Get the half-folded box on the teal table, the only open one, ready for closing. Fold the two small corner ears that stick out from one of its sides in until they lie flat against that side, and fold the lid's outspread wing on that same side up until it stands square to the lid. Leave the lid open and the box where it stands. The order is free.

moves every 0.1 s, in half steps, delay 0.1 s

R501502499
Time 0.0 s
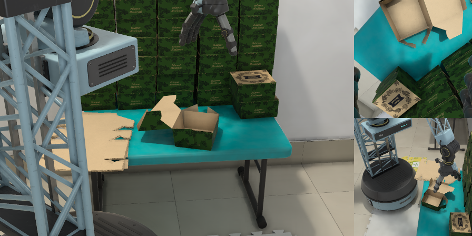C527 R527639667500600500423500563152t500408676i530590678m500590678r470590678e495481599

R501506499500504500500t500503500i500497500m500497500r500497500
R503512500500510500500t500507500i500493500m500493500r500493500
R504524498500520500500t500510500i500490500m500490500r500490500
R508538494500534500500t500510499i500490499m500490499r500490499
R509550490500546500500t500509499i500490499m500490499r500490499
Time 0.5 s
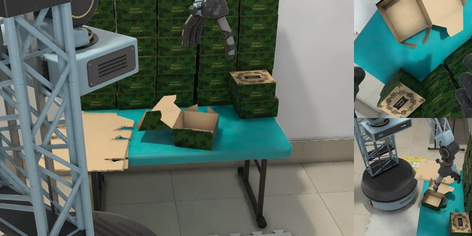C527 R527644667500600500433500574137t500418676i530579678m500579678r470579678e495483602

R509556490501554501500t500507500i500490500m500490500r500490500
R509562490501558501500t500506500i500490500m500490500r500490500
R511564491500558500500t500507500i500490500m500490500r500490500
R508564491500558500500t500507500i500489500m500489500r500489500
R508564491500558500500t500508499i500489500m500489500r500489500
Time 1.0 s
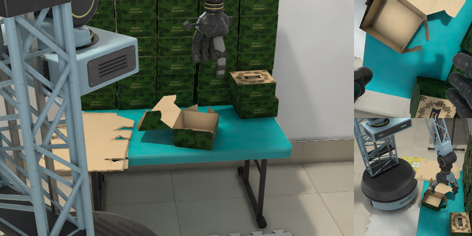C527 R529657665500600500473500596113t500428676i530564678m500564678r470564678e495491609

R507564493500558500500t500508499i500489500m500489500r500489500
R505564494501558499500t500509500i500489500m500489500r500489500
R505564494501560499500t500509500i500489500m500489500r500489500e459550555
R504564496500558500500t500510500i500489500m500489500r500489500e458552553
R504564496500558500500t500511500i500489500m500489500r500489500e460554550
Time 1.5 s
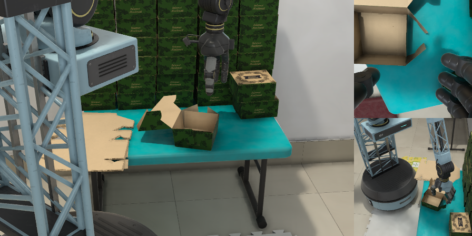C527 R530673663500600500528500596085t500439676i530547678m500547678r470547678e494503618

R503564497500558500500t500510500i500489500m500489500r500489500e463554547
R503558497501552499500t500510500i500495500m500495500r500495500e464550543
R503548497501542499500t500511500i500495500m500495500r500495500e464542537
R503534497503530500500t500511500e464532532
R501522499501520501500t500503500i500499500m500499500r500499500e463522526
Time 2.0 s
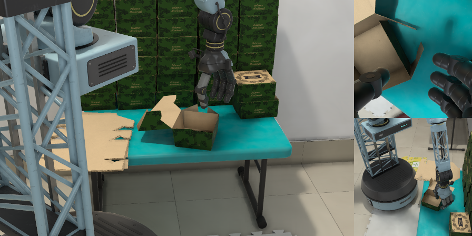C527 R531688663500600500569500572056t500456676i530535678m500535678r470535678e492517627

R501514499500510500500t500507498i500495499m500495499r500495499e466514520
R501506499500504500500t500502500i500499500m500499500r500499500
Rt500505500
R501502499i500499500m500499500r500499500
Rt500512498i500494499m500494499r500494499
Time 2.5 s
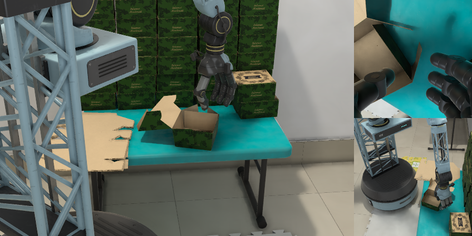C527 R531689663500600500573500569049t500461676i530533678m500533678r470533678e492518627

Rt500502500i500501500m500501500r500501500
hold
R501506499
hold
hold
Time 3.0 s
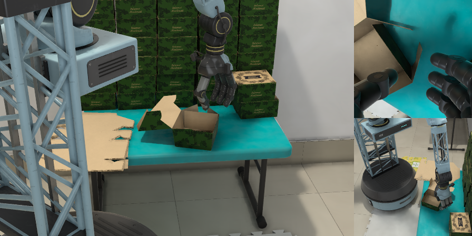C527 R531690663500600500573500569046t500465675i530534678m500534678r470534678e492518627

hold
R501520496500502500500
R501538496500504500500
R501550496
R501546499t500501500i500499500m500499500r500499500
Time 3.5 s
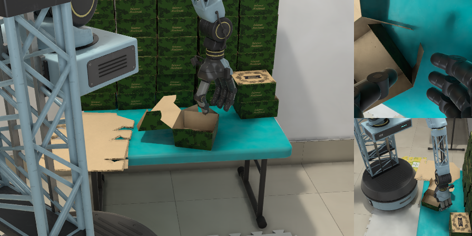C527 R531695662500600500574500568046t500464676i530534678m500534678r470534678e493521628

R501540499
R500532500501498499500t500506499i500497500m500497500r500497500
R499520499t500502500
R499510499500496500500t500504500i500496500m500496500r500496500
R499504499500488500500t500503500i500496500m500496500r500496500
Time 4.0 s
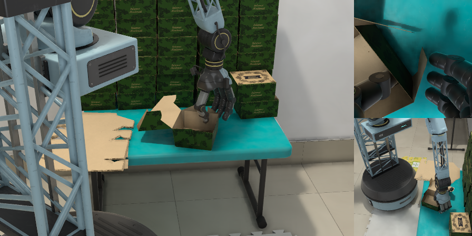C527 R531702662500600500573500568040t500467675i530531678m500531678r470531678e495528629

R498504496500482500500t500505500i500495500m500495500r500495500
R498502496501478501500i500496500m500496500r500496500
R497502495501478501500t500505500i500495500m500495500r500495500
R497502495500478500500
R496504496500476500500t500505500i500495500m500495500r500495500
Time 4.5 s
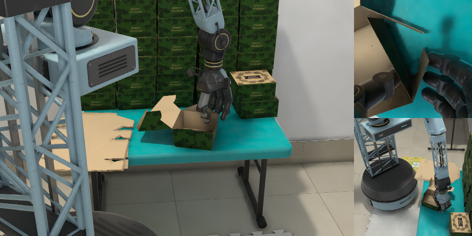C527 R530702661500600500560500580028t500473675i530525678m500524678r470524678e498528628

R498504496500474500500t500507500i500496500m500496500r500496500
R500502494500474500500t500503500i500496500m500496500r500496500
R500502494500474500500t500503500i500496500m500496500r500496500
R498502496500472500500t500503500i500496500m500496500r500496500
R498504493499472501500i500496500m500496500r500496500
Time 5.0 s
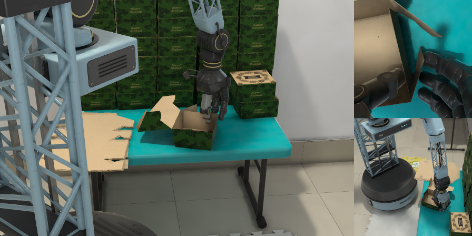C527 R529703661501600501537499593015t500480675i530518678m500518678r470518678e501527626

R500502494499474501500t500503500i500495500m500496500r500496500
R501504496500480500500t500503500i500495500m500496500r500496500
R500504497500488500500t500503500i500495500m500496500r500496500
R500502497500494500500t500504500i500495500m500496500r500496500
Ri500495500m500496500r500496500
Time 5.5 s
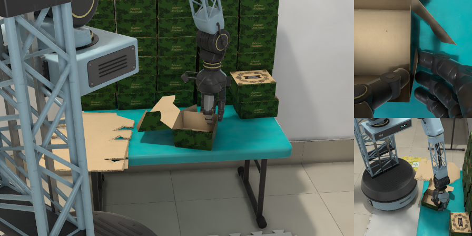C527 R529703660500600500523500597006t500483675i530512678m500512678r470512678e503526625

Rt500504501i500495500m500496500r500496500
Rt500504501m500496500r500496500
Rt500504500
Rt500504498i500498499m500498499r500498499
Rt500505497i500497498r500497498
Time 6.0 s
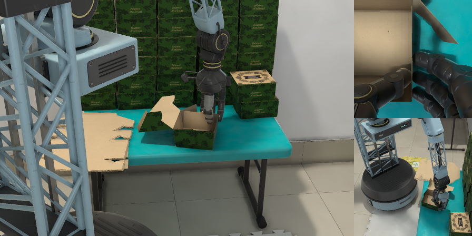C527 R529702660500600500522500598000t500487676i530507678m500508678r470509678e503526625

Rt500501499i500499499m500499499r500499499
Rt500499500i500501500m500501500r500501500
Rt500499501
Rt500498500i500502500m500502500r500502500
Rt500498500
Rt500496500i500504500m500504500r500504500
Rt500496500i500507500m500506500r500506500
Rt500498500
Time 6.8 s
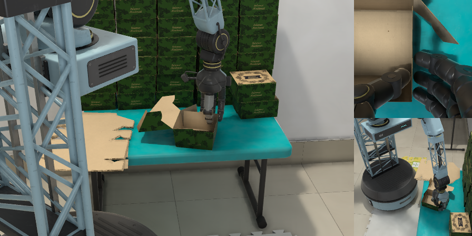C527 R529702660500600500522500598005t500483676i530511678m500512678r470512678e503526625

Rm500503500r500503500
R501502499t500499499i500502500m500502500r500502500
R503492500t500496499i500505500m500505500r500504500
R504480501t500492500i500508500m500508500r500508500
R504466504t500490500i500510500m500510500r500510500
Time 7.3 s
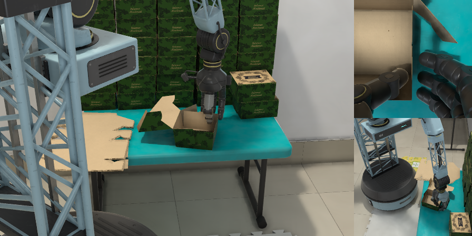C527 R529701660501600500522500598015t500480675i530518678m500518678r470518678e502526624

R505458507500498500500t500489500i500511500m500511500r500511500
R496456513499488501500t500488500i500511500m500511500r500511500
R485460516499478501500t500488500i500512500m500511500r500511500
R470472519499472501500t500491500i500509500m500509500r500509500e443478522
R460484518500470500500t500494500
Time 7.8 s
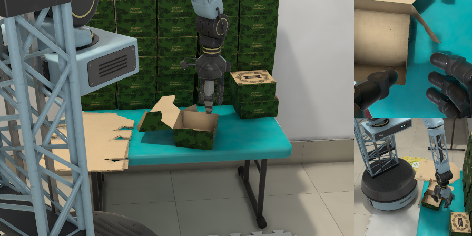C527 R527690663500600500512500599048t500464676i530535678m500535678r470535678e500517623

R454496518500470500500
R454504518500472500500
R465506512499478501500
R475506507499486501500
hold
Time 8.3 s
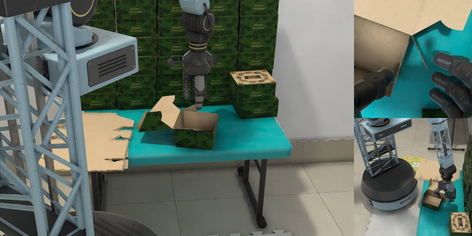C527 R517689667500600500488500599056t500460676i530538678m500539678r470538678e494514625

hold
hold
hold
R497520500500494500500
R493536502501490501500
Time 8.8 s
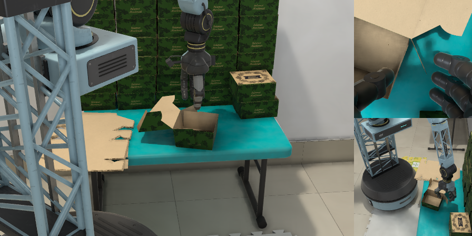C527 R515690668500600500485500599056t500460676i530538678m500539678r470538678e493515625

R494552500
R500552500t500502500i500499500m500499500r500499500
R500548497
R504534498501502499500t500507499i500497500m500497500r500497500
R504520498501504499500t500502500
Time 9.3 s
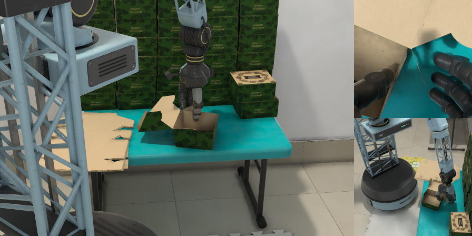C527 R515702668500600500483500598052t500462676i530537678m500537678r470537678e496525628

R504510498500504500500t500505500i500495500m500495500r500495500
R507506495500510500500t500504500i500495500m500495500r500495500
R508504491500516500500t500504500i500494500m500494500r500494500
R506502490500518500500t500504500
R505502491500516500500t500506500i500495500m500494500r500495500
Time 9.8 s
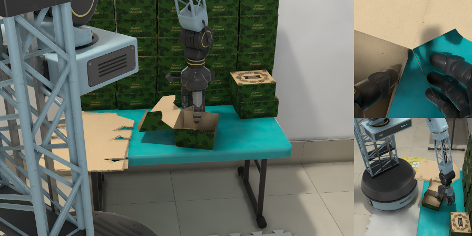C527 R516703667500600500491500600041t500467676i530531678m500531678r470531678e496526628

R505502491500516500500t500504500i500495500r500496500
R505502491500516500500t500505500i500494500m500494500r500495500
R505502491501516501500t500504500r500496500
R502502491501514501500t500505500i500495500m500494500r500495500
R502502491500514500500t500508500i500495500r500492500
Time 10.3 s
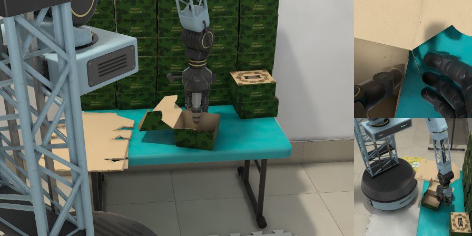C527 R517703665500600501506499600027t500473676i530523678m500524678r470524678e496525628

R502502491500514500500t500504500m500495500r500496500
R502504491499512501500t500504500i500495500m500495500r500495500
R502504491499510501500t500504500i500495500m500495500r500496500
R501502493500506500500t500504500i500495500m500495500r500496500
R500502494500504500500t500504500i500495500m500495500r500495500
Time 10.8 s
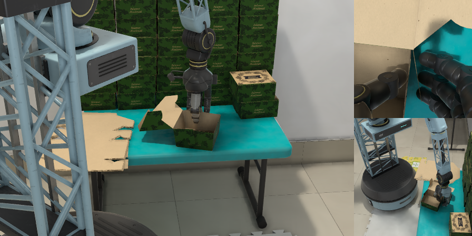C527 R517703663500600500517500599013t500480676i530516678m500517678r470516678e496525628

Rt500504500i500495500m500495500r500495500
Rt500504500i500495500m500495500r500495500
Rt500504500i500495500m500495500r500495500
Rt500504500i500495500m500495500r500495500
Rt500505500
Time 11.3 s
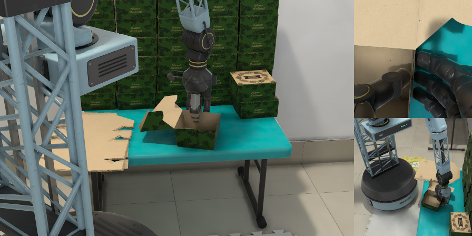C527 R517703663500600500518500598001t500485676i530509678m500510678r470509678e496525628

Rt500499500i500504500m500504500r500504500
Rt500496499i500509499m500508499r500509499
Rt500495499i500510499m500508499r500509499
Rt500497500i500505500m500504500r500504500
Ri500501500
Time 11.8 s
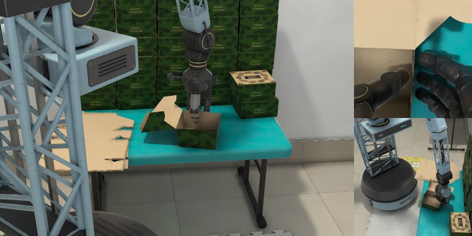C527 R517703663500600500518500598009t500483675i530516678m500516678r470516677e496525628

Ri500499500
Re474504514
hold
R503500497t500498500i500502500m500502500r500502500e479502511
R503492500t500494500i500505500m500506500r500506500e475494510
R503480503t500491500i500509500m500509500r500509500
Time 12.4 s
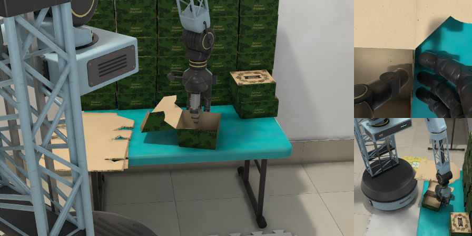C527 R517702663500600500518500598013t500481676i530517678m500517678r470517678e498524627

R502462507t500489500i500511500m500510500r500511500
R500448508t500488500i500511500m500511500r500511500
R491434513504500496500t500488500i500511500m500511500r500511500
R474428520507500493500t500491500i500508500m500509500r500508500
R449438530508500491500m500505500
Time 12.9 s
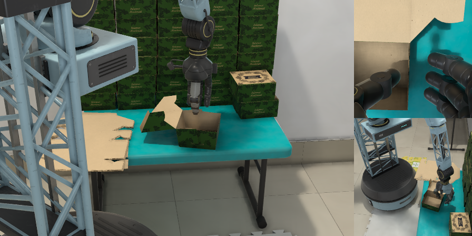C527 R517691665501600501518498598041t500467676i530531678m500531678r470531678e495515624

R431460538509500490500
R419482540509500490500
R419494537508500491500
R436500529507500493500
R460504518
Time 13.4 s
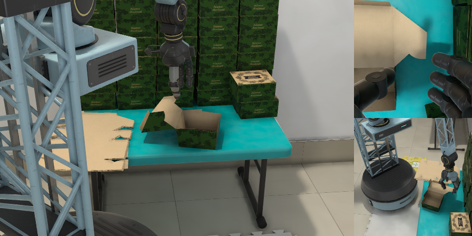C527 R499681674510599510517489598051t500462676i530536678m500536678r470536678e474505627

R483504507503500497500
hold
hold
hold
hold
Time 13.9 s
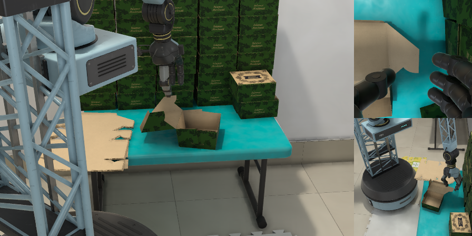C527 R494681677513598512517486598051t500462676i530536678m500536678r470536678e467504629

hold
hold
Re463512515
R501508499497500500500
R504524498493498502500
R504540501490496502500e469548531
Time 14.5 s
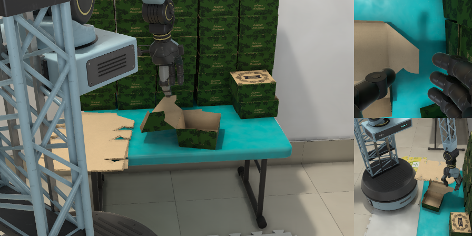C527 R494681677513599511517487598051t500462676i530536678m500536678r470536678e467505629

R499550501489496503500e465560536
R490550502490500502500e454560537
R492532500
hold
Re477512511
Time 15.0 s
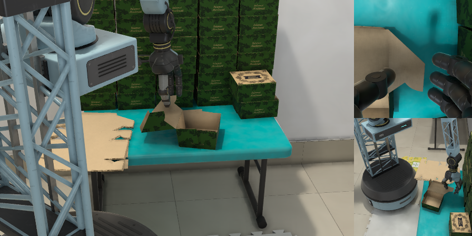C527 R492692677511599503516495599051t500462676i530536678m500536678r470536678e467515634

R501506499496500502500t500502500i500499500m500498500r500498500
R499516499487500502500i500500501m500499500r500499500
R492526500480502504500t500505499i500498500m500497500r500498500
R490522499t500503500i500497500m500497500r500497500
R493514496t500506500i500494500m500494500r500494500
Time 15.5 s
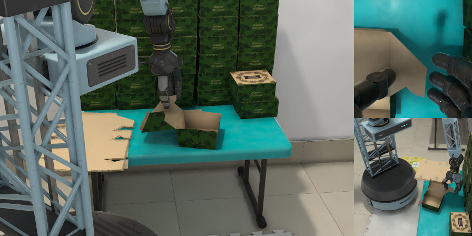C527 R491695678509599494516504599046t500465676i530535678m500534678r470534678e467520637

R497504492500500500500i500492500m500495500r500492500
R501502490503500500500t500506500i500490500m500494500r500495500
R501500490514498499500t500505500i500494500m500495500r500495500
R499496489524498497500t500506500i500495500m500494500r500494500
R501492487525498496500i500495500m500495500r500492500
